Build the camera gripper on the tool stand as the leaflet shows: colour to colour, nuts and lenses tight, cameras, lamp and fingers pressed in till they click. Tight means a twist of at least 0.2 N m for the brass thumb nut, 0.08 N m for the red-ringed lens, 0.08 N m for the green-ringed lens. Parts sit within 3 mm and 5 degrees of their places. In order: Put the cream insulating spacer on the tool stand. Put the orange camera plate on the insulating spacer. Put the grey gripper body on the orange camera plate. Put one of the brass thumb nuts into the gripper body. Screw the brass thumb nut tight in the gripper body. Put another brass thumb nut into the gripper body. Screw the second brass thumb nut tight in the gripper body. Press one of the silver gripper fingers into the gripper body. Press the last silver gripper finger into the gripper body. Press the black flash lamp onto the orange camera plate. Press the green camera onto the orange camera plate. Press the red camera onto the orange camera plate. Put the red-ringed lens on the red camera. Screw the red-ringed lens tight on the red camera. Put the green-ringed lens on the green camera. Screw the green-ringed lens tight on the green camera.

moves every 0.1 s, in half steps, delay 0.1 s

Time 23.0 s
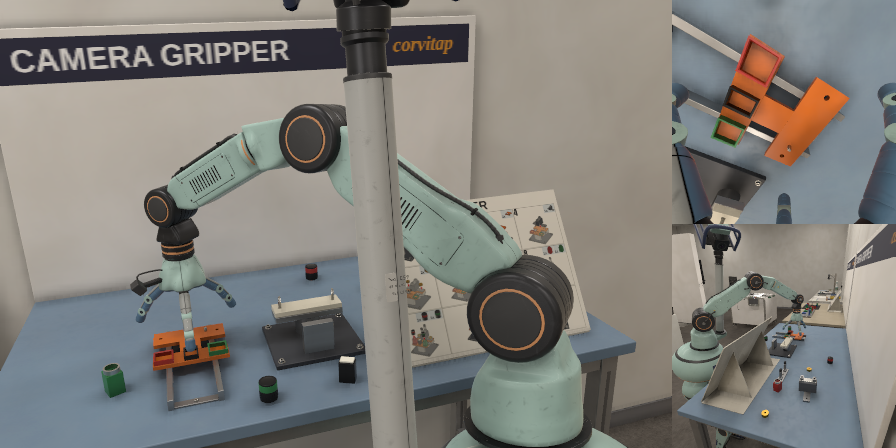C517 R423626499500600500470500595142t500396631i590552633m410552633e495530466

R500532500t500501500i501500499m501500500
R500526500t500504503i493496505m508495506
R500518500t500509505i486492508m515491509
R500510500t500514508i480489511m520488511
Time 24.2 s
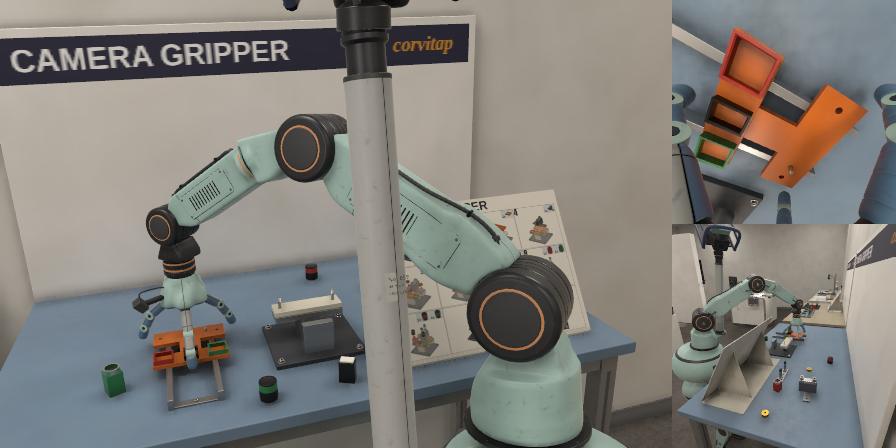C517 R423634499500600500470500595142t500404638i585549636m414550636e494533467

Rt500511507i489493508m510494507
Rt500510505i489493507m511493507
Rt500501500i495497503m505497503
Rt500505501i488494505m512493505
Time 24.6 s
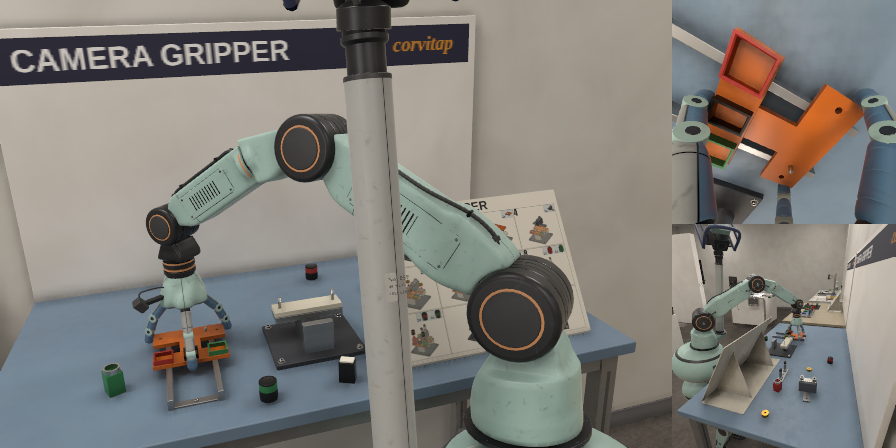C517 R423634499500600500470500595142t500413644i577544643m422544642e494533467

Rt500512503i479489507m521489507
Rt500515504i478488507m522488507
R500502500498500501500m522489507
Rt500513504
hold
R500500500
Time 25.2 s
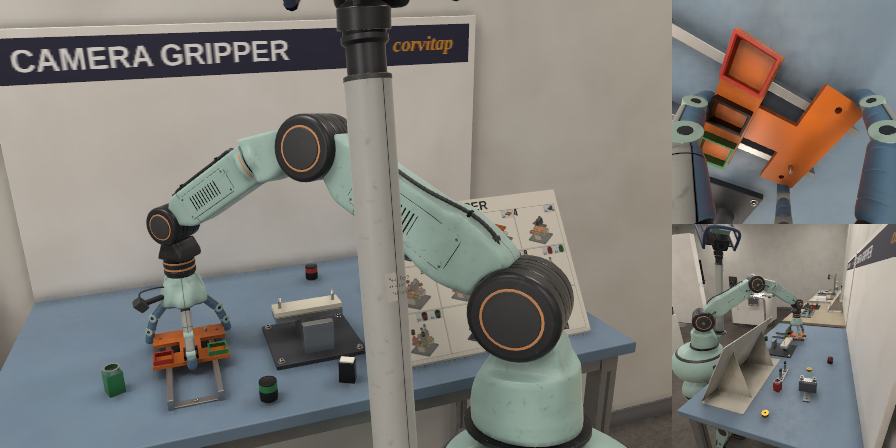C517 R423634499500600500470500595142t500415644i576542643m424543643e494533467

R500498500
R500494500
R500486500
R500478500
R500472500
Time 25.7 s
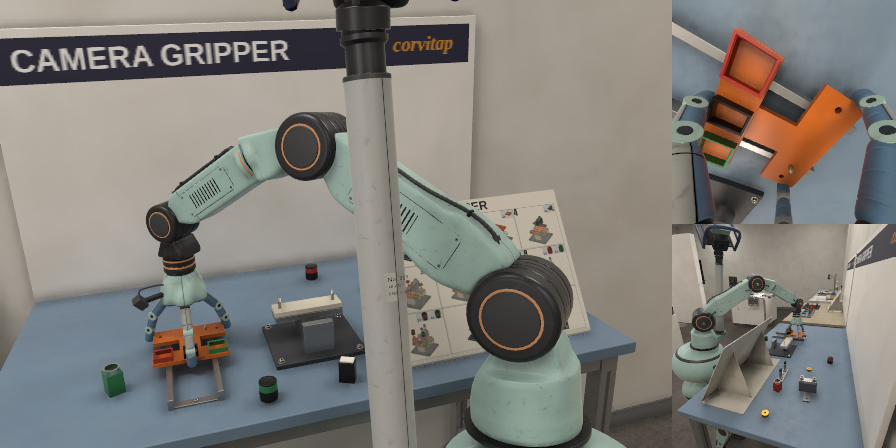C517 R423631499500600499470501595142t500415644i576542643m424543643e495532466

R500470500
R500476500
R500484500t500513504i479490507m522491507
R500492500
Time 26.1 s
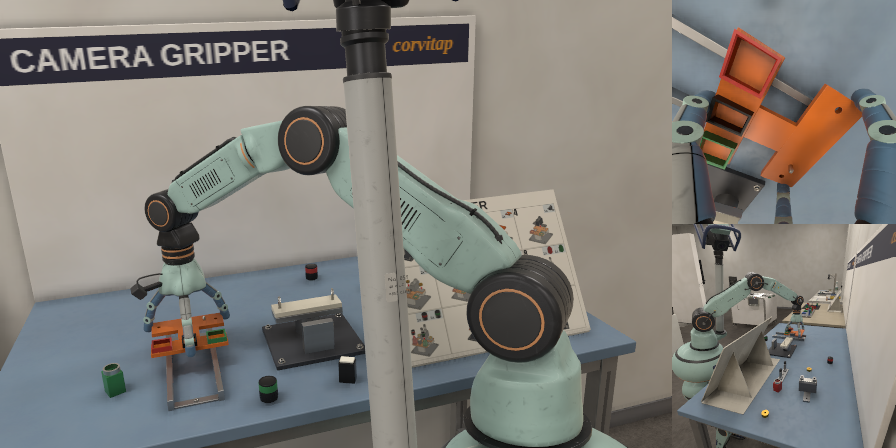C517 R423627499500600499470501595142t500415644i576542643m424543643e496530466

hold
hold
R504490499
R511482501
R526474503
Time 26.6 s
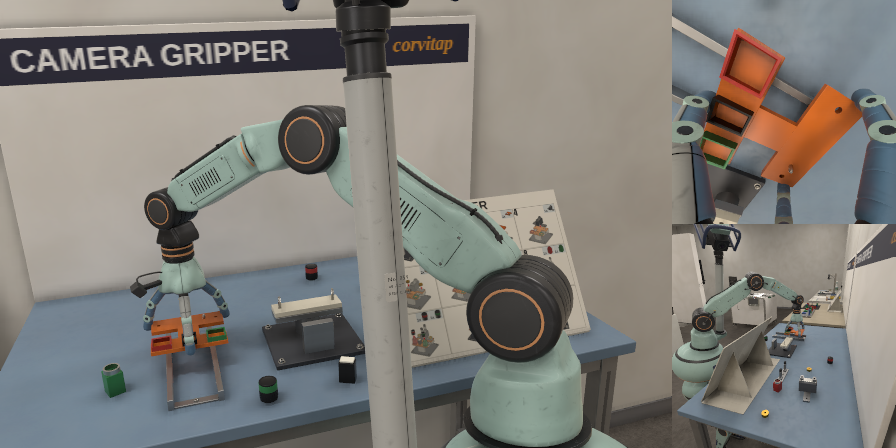C517 R424625499500600499470501595142t500416644i576542643m424543643e497528466

R541464506i478491507
R558454509
R572448512
R585446514
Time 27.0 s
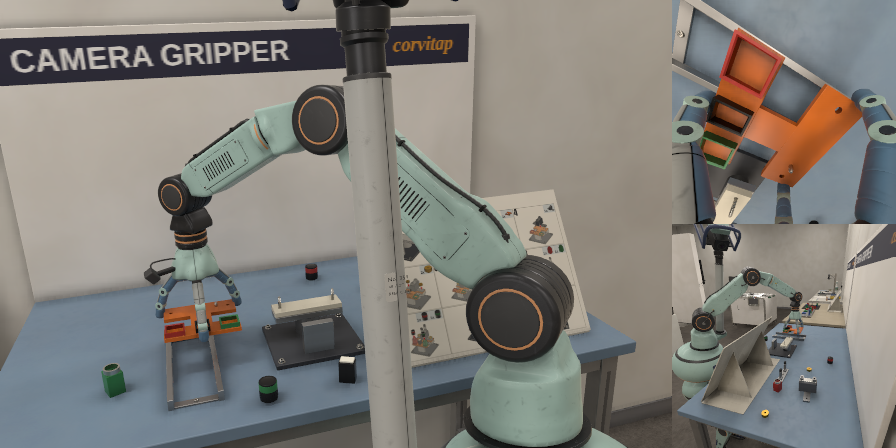C517 R434617501499600499470500595142t500416644i576543643m424543643e507518465

R595450514
R601466514501500498500
R604482517
R602494518
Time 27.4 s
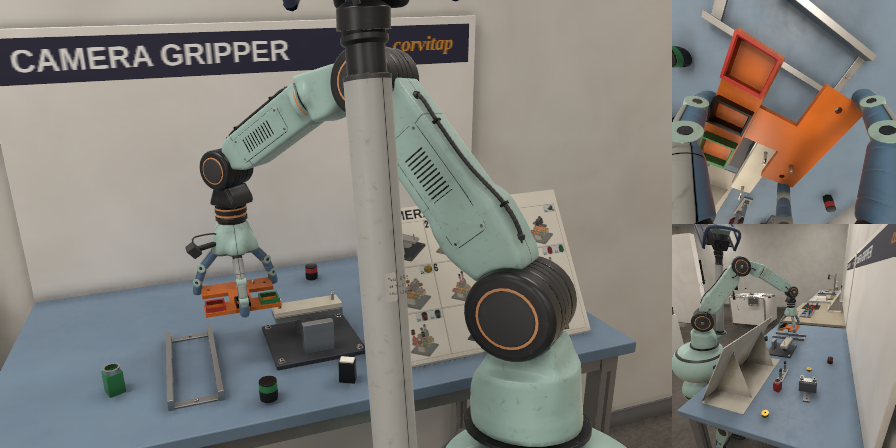C517 R455609504499600500470499595142t500416644i576543643m424543643e522506462

R600500517
R587504514
R573506509
R558510507
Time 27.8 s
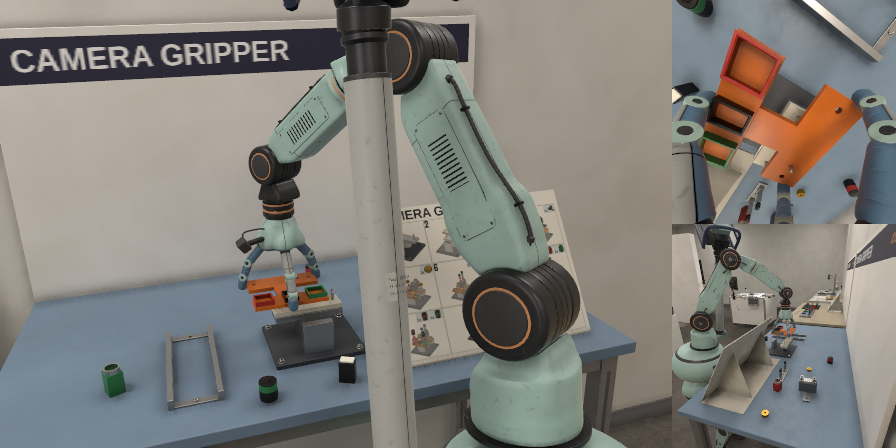C517 R475610508499600500470500595142t500416644i576543643m424543643e533500460

R543512507
R524512504
R507510502t500514504i478492507m522492507
R500506500
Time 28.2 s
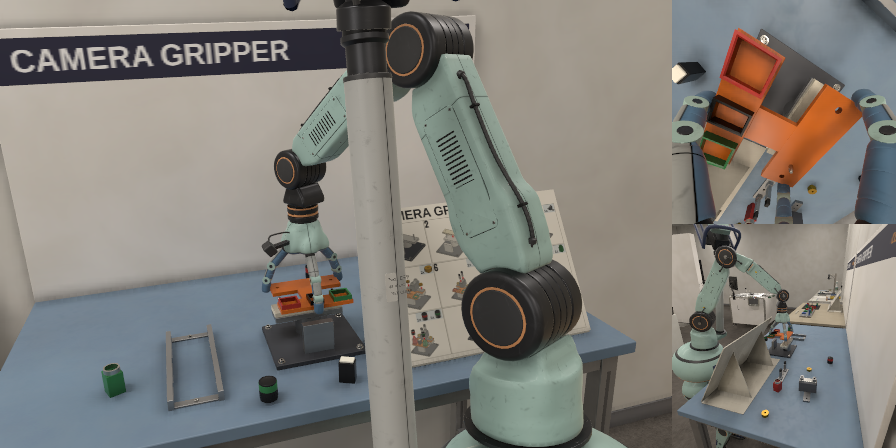C517 R483612509500600500470500595142t500416644i576543643m424543643e535500460

R500502500
hold
hold
R499500498
R501504498502500499500
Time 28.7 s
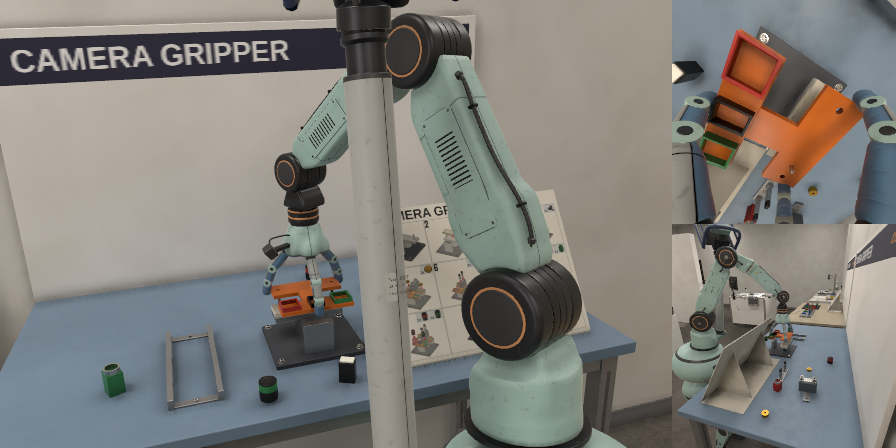C517 R483613509500600500470500595142t500417644i576544643m424544643e534500461

R501508498
R499508498
R499506498
R500504500
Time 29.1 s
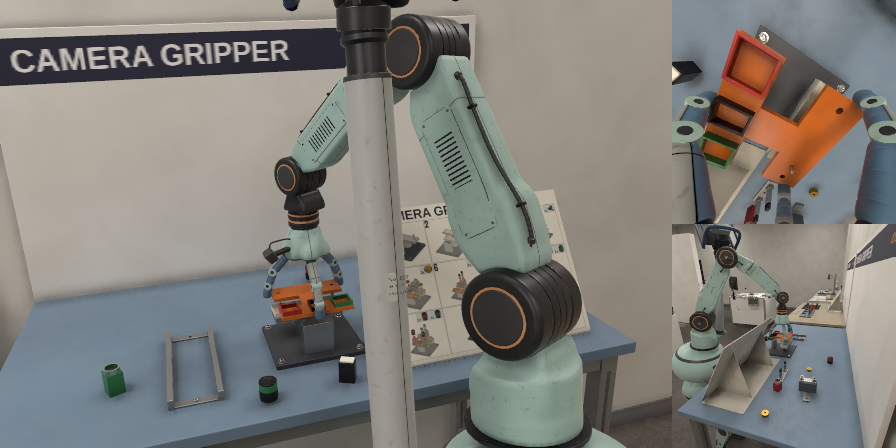C517 R483615509500600501470499595142t500417644i575544643m424544643e534500461

R500502500
R500502500
hold
hold
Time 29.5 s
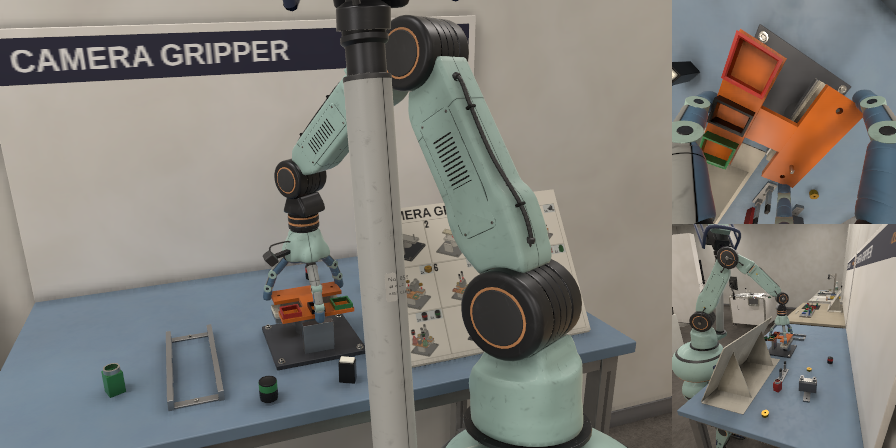C517 R483616509500600501470499595142t500417644i575544643m424544643e533500461

hold
R500502500
R500506500
R500510500
R500510500
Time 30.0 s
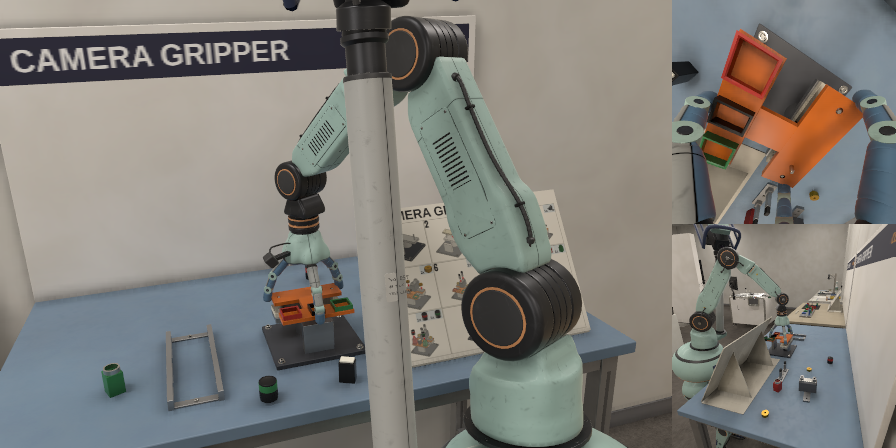C517 R483617509500600501470499595142t500417644i575544643m424544642e533501462

hold
Rt500512504i478492507m523492507
hold
hold
R500502500498500499500
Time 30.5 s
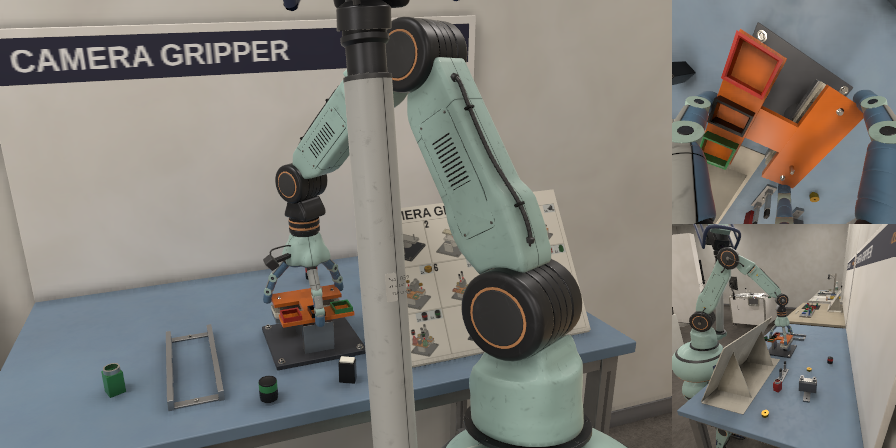C517 R483618509500600502470498595142t500417645i576545643m424545642e533501462

R501502502
hold
R498502501
R498502499
R499502498
R501502498
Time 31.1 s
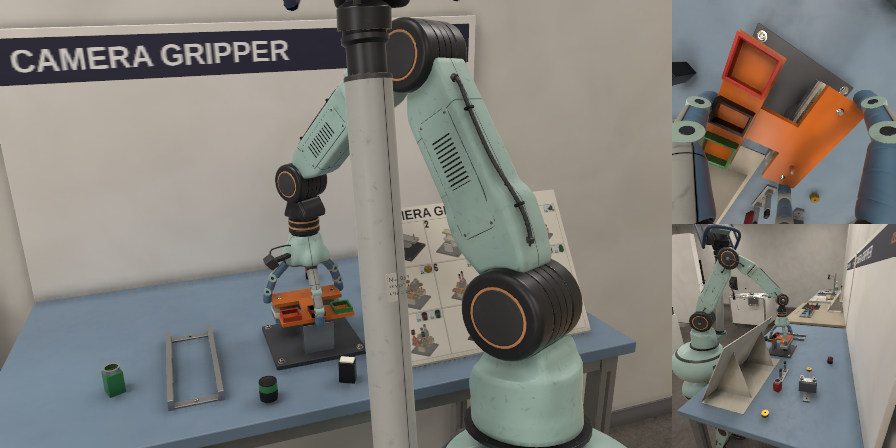C517 R483618509500600501470499595142t500417645i575545643m424545642e533501462

R502502499
hold
R500502500i477490508m524491508
R498504501
hold
R500504500
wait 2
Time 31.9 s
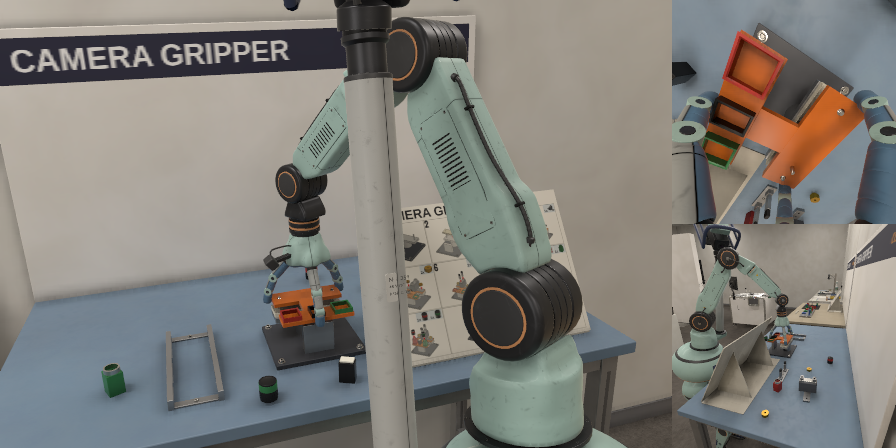C517 R483618508500600501470499595142t500418645i576545642m424546642e533501462

R501504502498500499500
R502502501495500497500t500510503i476491508
R501502502
R496502501
R497498497
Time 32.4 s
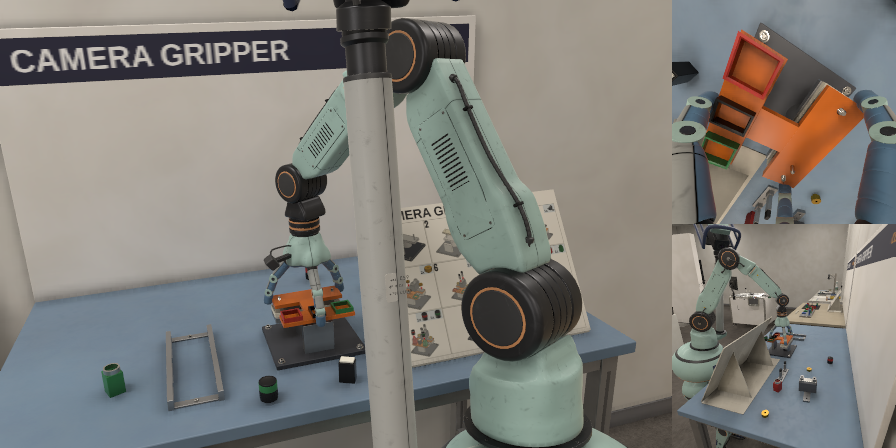C517 R483619509501600499470501595142t500418645i576545643m424545642e532502463

hold
R501496498
R504496499
R502498499
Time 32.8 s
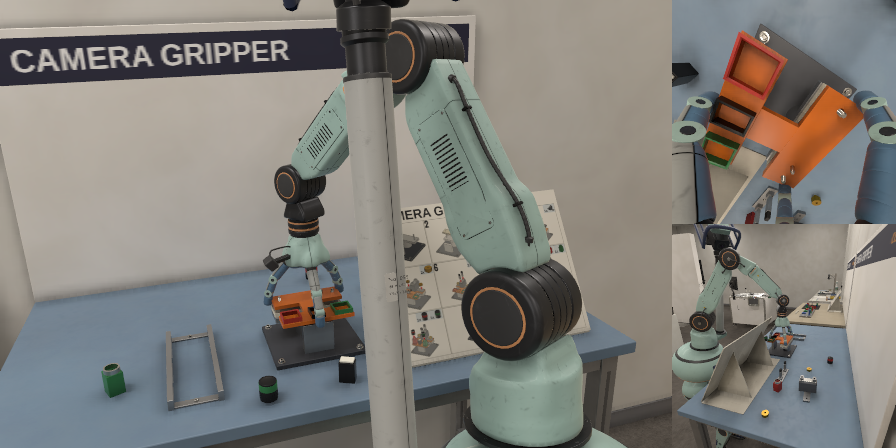C517 R483619508501600499470501595142t500418645i575545643m424546642e532501463

R500498500
R498500501i476490508m526491508
hold
hold
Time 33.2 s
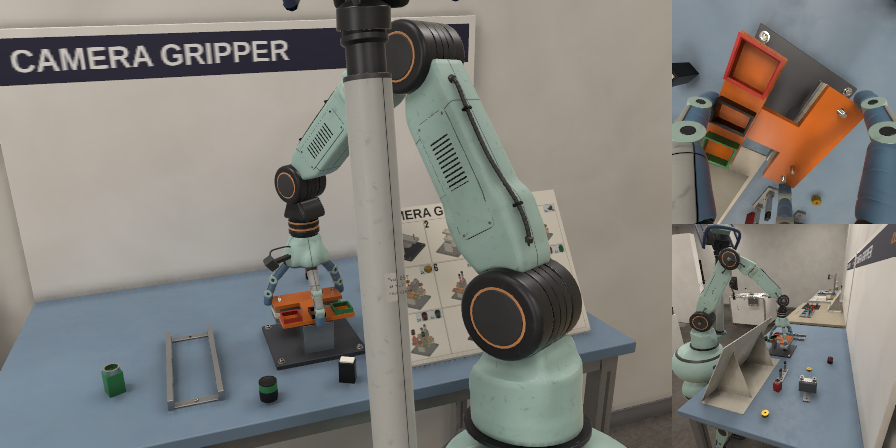C517 R483619508501600499470501595142t500418645i576545643m424546642e532502463

hold
R500502500501500502500
R500508500
R499508498
R499504498
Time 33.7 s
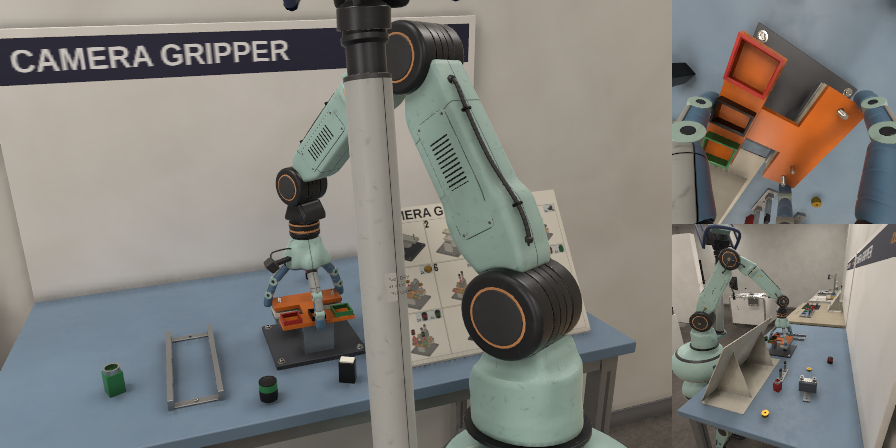C517 R483620508500600500470500595142t500418645i575545643m424546642e532502463

hold
R500500500
Rt500509503i475491508
hold
R500500500t500506502i481493507m519493507
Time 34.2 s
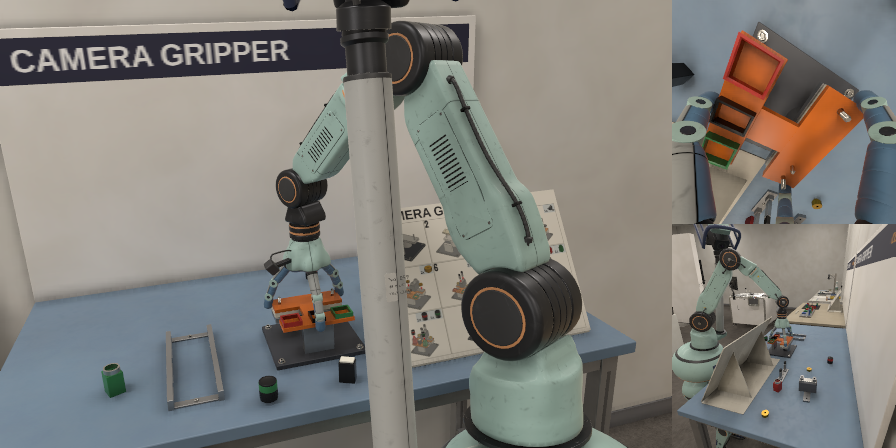C517 R483621508500600500470500595142t500418645i576545643m424546642e532502463

R500498500t500502501i494498503m506498503
Rt500499499i501500499m499501499
R500496500502500499500t500497498i503501498m497502498
R500494500t500495497i504502497m496502497
R500488500t500484490i511506491m488506491
R500480500t500486491i508504493m491504493
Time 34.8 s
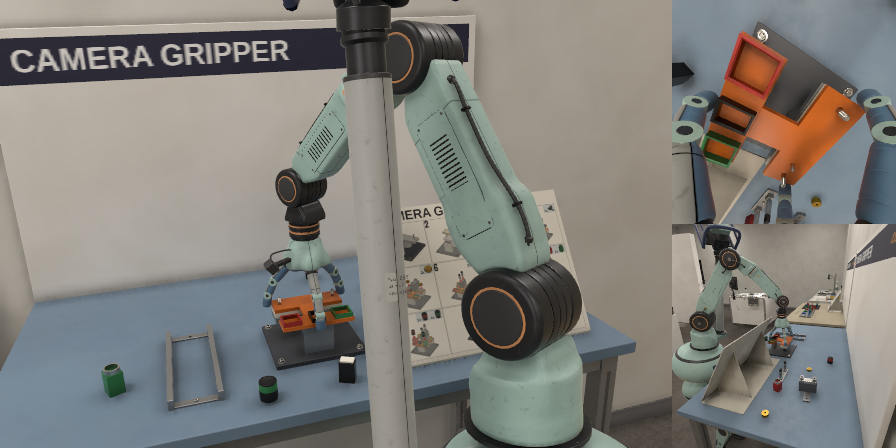C517 R483620508500600501470500595142t500413643i579547640m420548640e532501463

R499472498i506503495m495502496
R499468498
R500468500i501500500
R500474500
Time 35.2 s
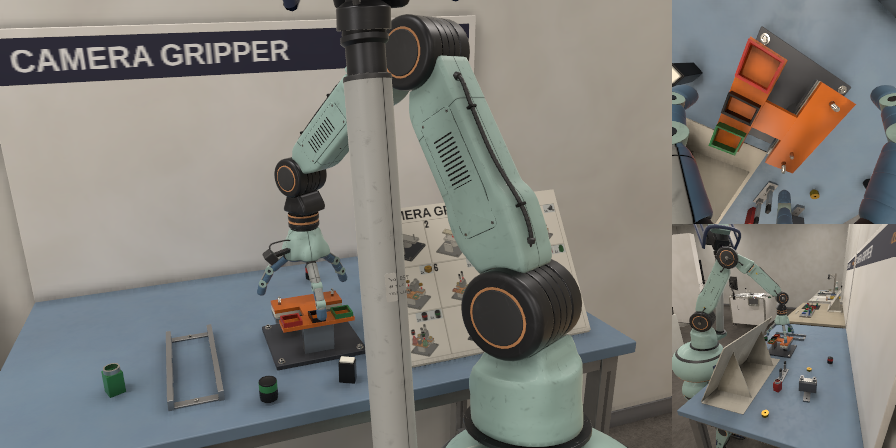C517 R483614508500600501470500595142t500401634i586550634m413551635e535499460

R500484500
hold
hold
hold
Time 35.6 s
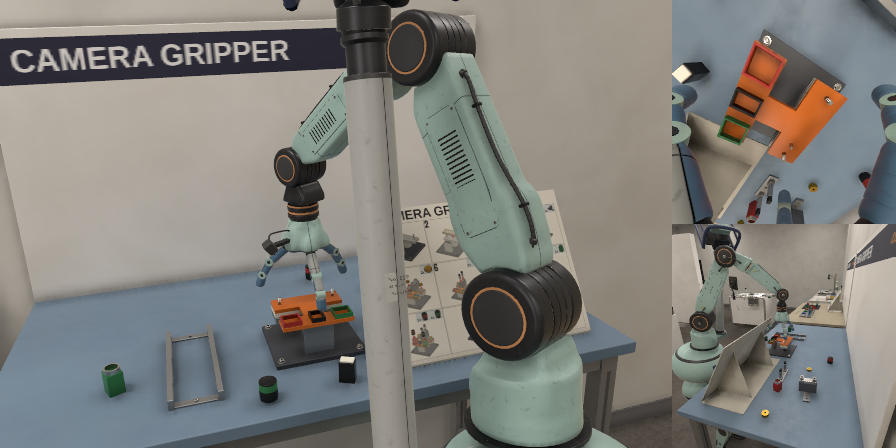C517 R483611508500600500470500595142t500401634i587550635m413551635e535499459

Rt500500501i499499501m501499501
Rt500505504i495497504m504497504
Rt500511508i490494508m510494508
Rt500515510i486492510m513492510
Rt500513509i488493509m512493509
Rt500508505
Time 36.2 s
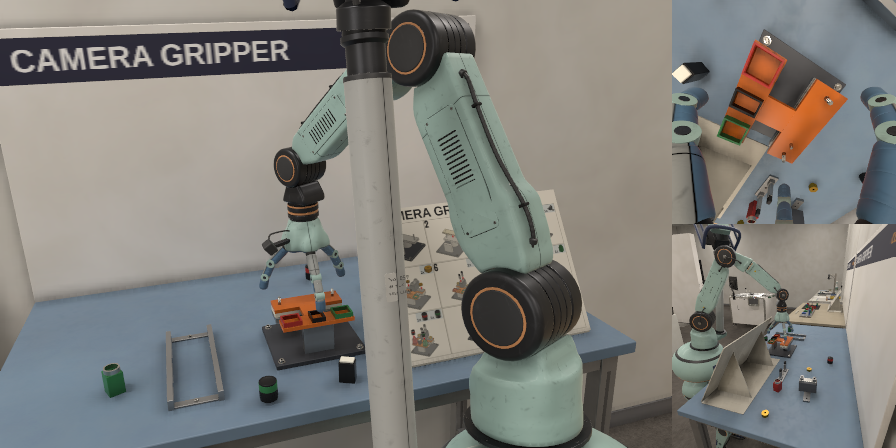C517 R483611508500600500470500595142t500412643i577544643m423545643e535499459

hold
hold
hold
R503496503500504500500t500512500i489494500m511494500
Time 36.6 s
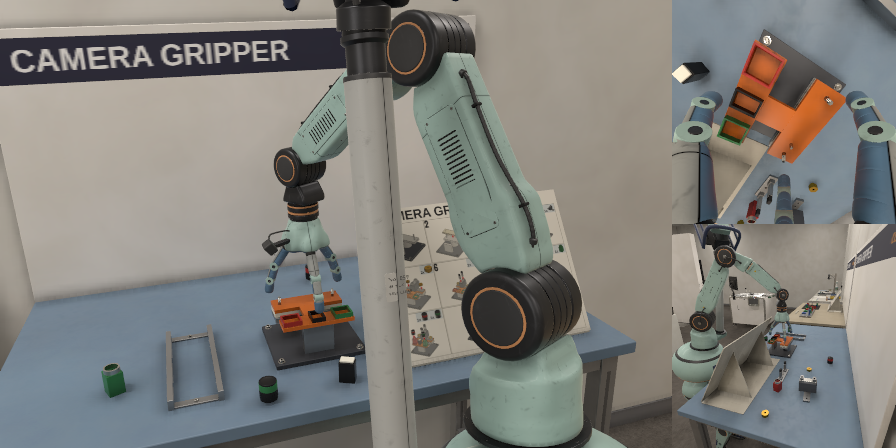C517 R483611508500600500470500595142t500418647i571541647m429541647e535499459

R509492510500508500500
R518492522500516500500m509494500
R528494536500528500500t500507499i492495499m508495499
R540496549500540500500t500506500i491494500m509494500
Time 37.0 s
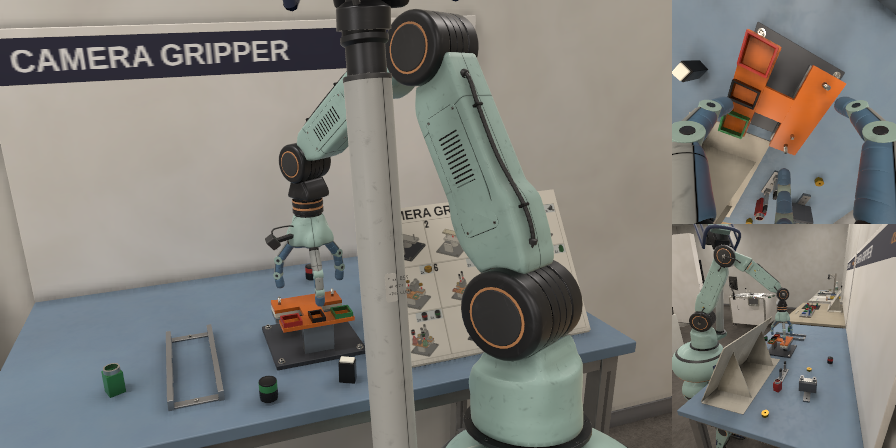C517 R487609513500600500483500598121t500431647i559534647m441534647e537499460

R550496563500548500500t500506500i490494500m509495500
R559496573500556500500t500506500i490494500m510494500
R565496578502562499500t500507500i490494500m510494500
R567498579502564499500t500507500i490494500m510494500
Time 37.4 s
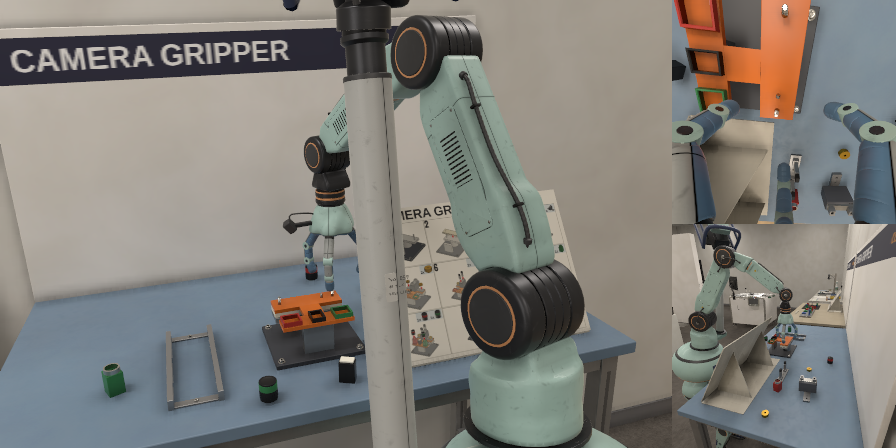C517 R499608528500600500524500597097t500439647i547527647m452527647e540501466

R565498580502564499500t500508500i490495500m510494500
R565500580502564499500t500508500i496498500m504498500
R565502580502562499500t500509500i496498500m504498500
R567506579500564500500t500509500m503499500
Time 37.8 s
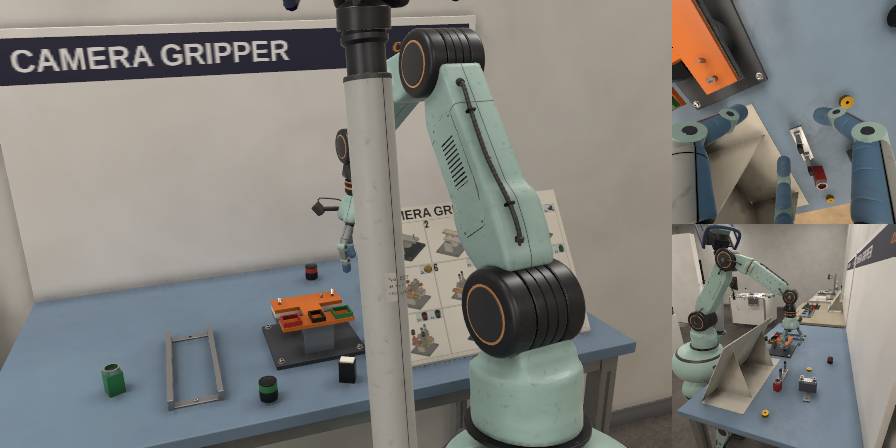C517 R514608546500600500567500574079t500449647i540523647m460523647e543505475

R567508579502562499500t500501500i495497499m505497499
R566508582502552499500t500511498i481489495m519489495
R565508580502540499500t500505499i495497499m506497499
R565510578501522498500t500517497i486492496m514492496
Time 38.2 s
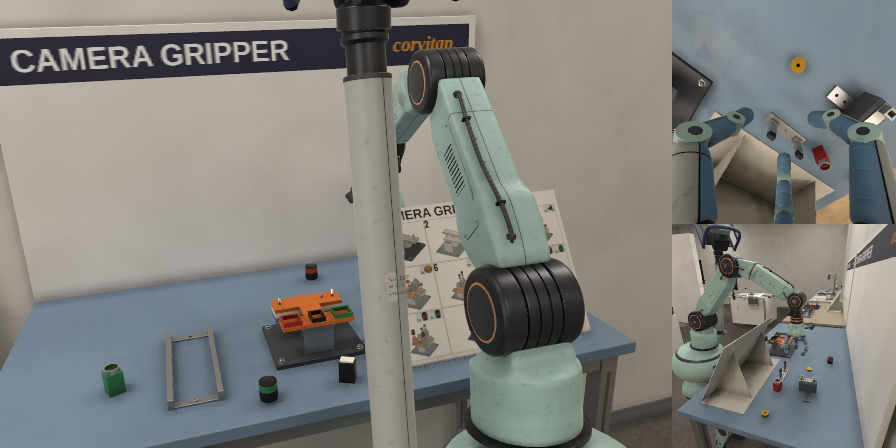C517 R528610564499600500591501542054t500459646i527516644m473516644e547514486

R565510578t500498501i510506502m490506502
R562508576
R559508571
R550508561i505503501
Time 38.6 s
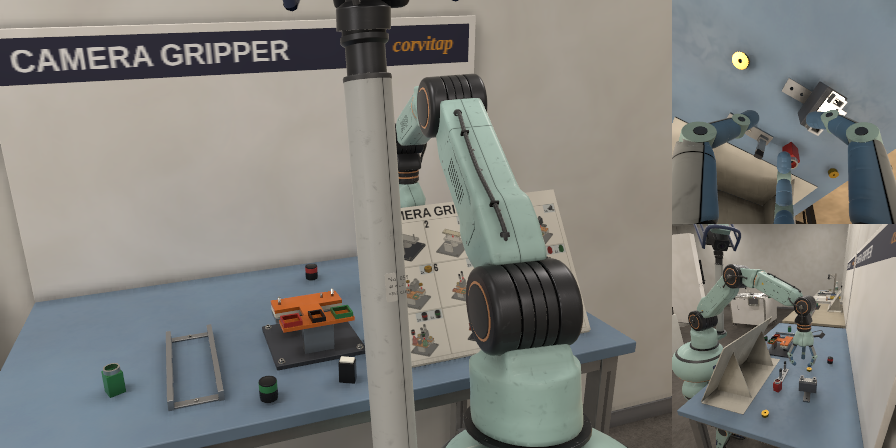C517 R542612581500600500592500539067t500458646i535521646m465521646e551526498

R541510551
R533512539
R524514529
R513514517
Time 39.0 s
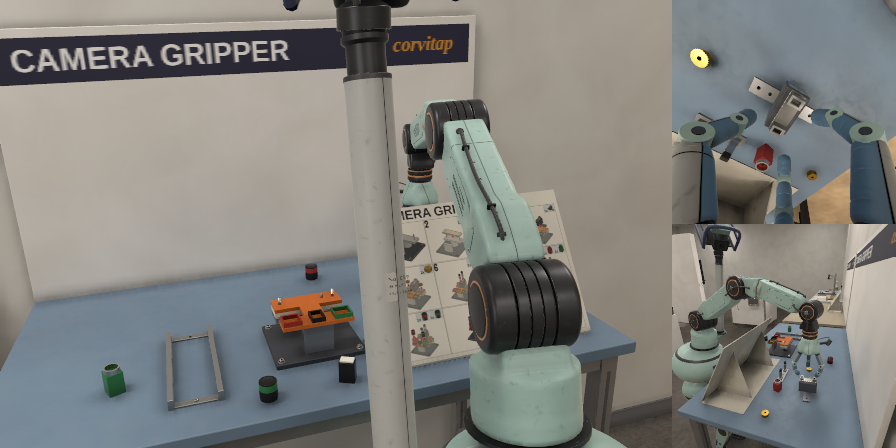C517 R549614590500600500592500540070t500457646i537521646m463522646e555535505

R504512507
hold
R499502498
hold
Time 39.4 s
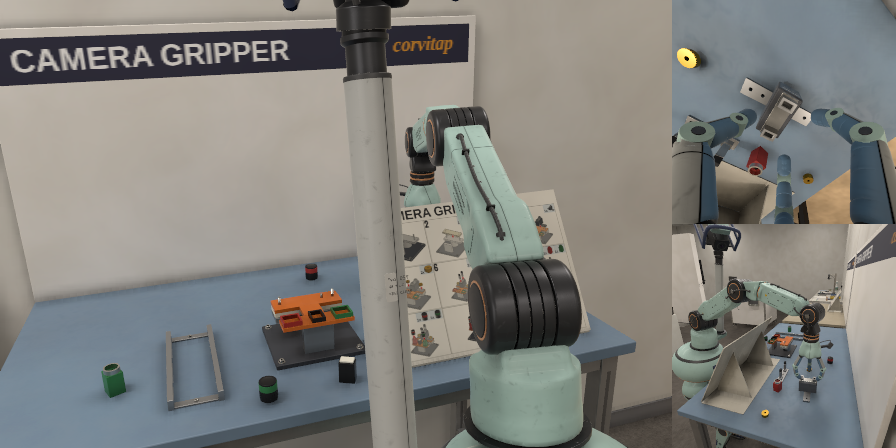C517 R550616591500600500592500540070t500457646i537521646m463522646e555537505

hold
R498506501
R498512501501500502500
R498524501
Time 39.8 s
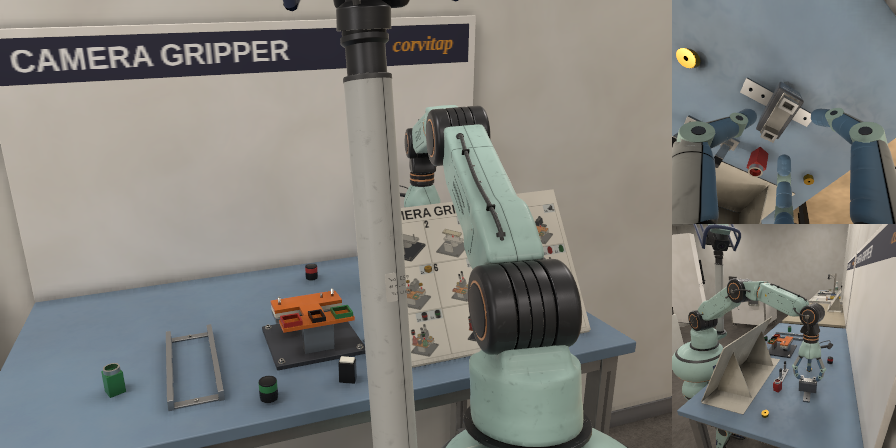C517 R549617590500600500592500540070t500457646i537521646m463522646e555537505

R500534500
R499536498
R499534498
R500526500
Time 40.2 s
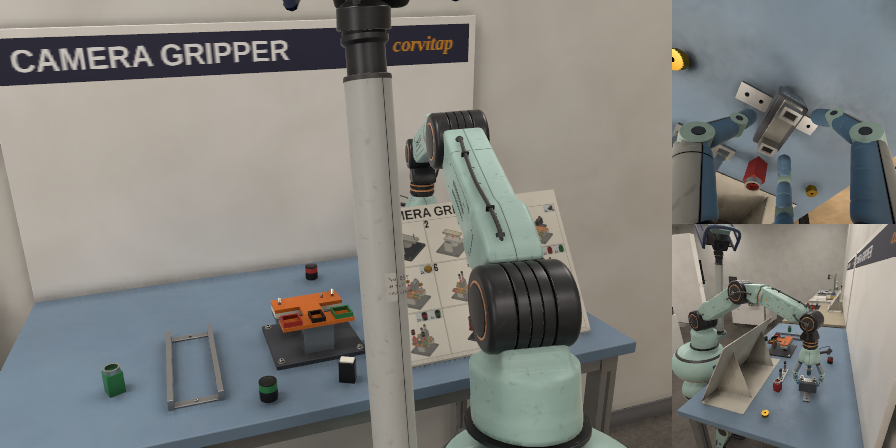C517 R549624590500600500592500540070t500457646i537521646m463522646e555539507

R500520500
R500514500
R500508500
R500504500
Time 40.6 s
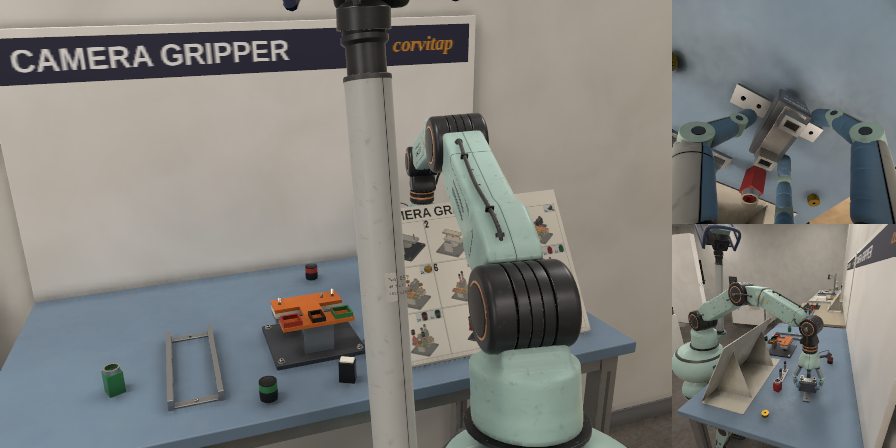C517 R549628590500600500592500540070t500457646i537521646m463522646e555540507

hold
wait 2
Rt500512500i490494500m510494500
hold
Rt500512500i490494500m510494500
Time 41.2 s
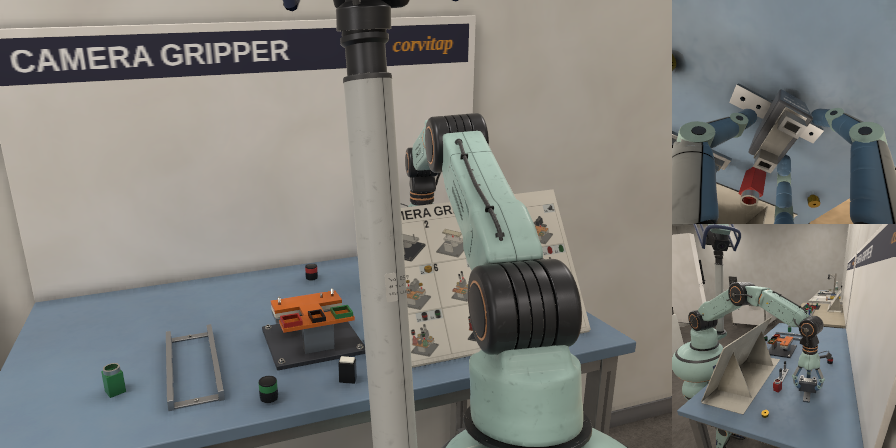C517 R549628590500600500592500540061t500462647i534520647m466520646e555540507

Rt500500499i499499499m500499499
Rt500505497i494495497m506495497
Rt500511495i487490494m513491494
Rt500515495i484489493m516489494
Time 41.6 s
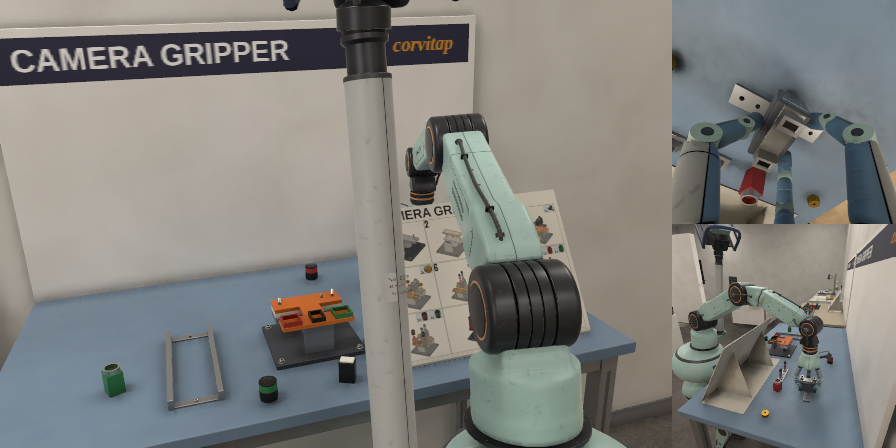C517 R549628590500600500592500540052t500465646i529518646m471518646e555540507

Rt500517495i485488494m514489495
Rt500518495i490489496m509489496
Rt500517496i490490496m510490496
hold
hold
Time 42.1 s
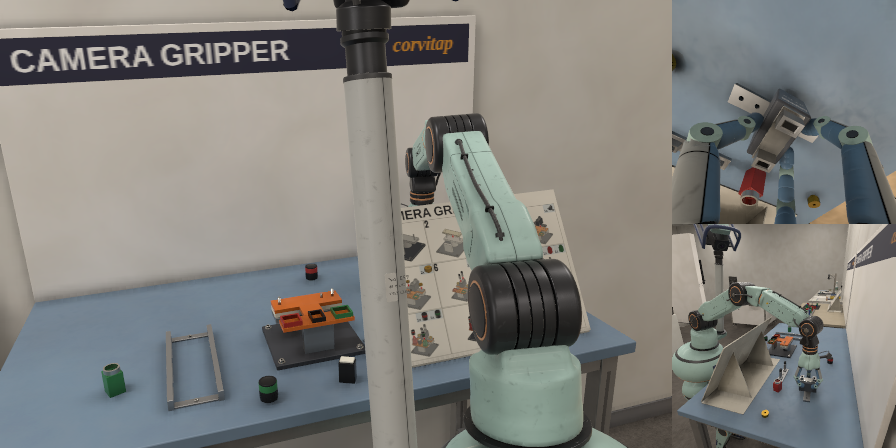C517 R549628590499600500592500540041t500466647i520517644m480517644e555540507

R500498500
R500496500t500517494i492489495m508489495
R500490500
R500480500i493488496m507488496
R500472500
R500470500
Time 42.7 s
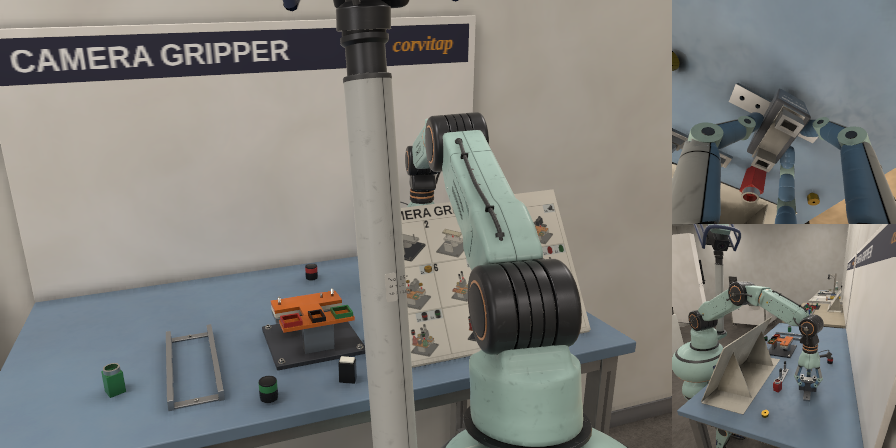C517 R549625590500600500592500540040t500466647i519516644m481516644e555539507

R500472500
R500478500
R500486500i494487495m506487495
hold
